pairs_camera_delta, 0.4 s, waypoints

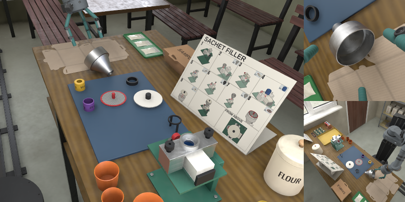R -288 -277 1276, 27 89 37, -77 43 -47, 128. Base. Camera 710, 7 -80 -60

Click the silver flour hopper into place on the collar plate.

position x=-10 y=+15 z=+25 rotation rx=-12.1 ry=+19.3 rz=-16.4 | base forward=+0 left=+0 turn_left=+0.0
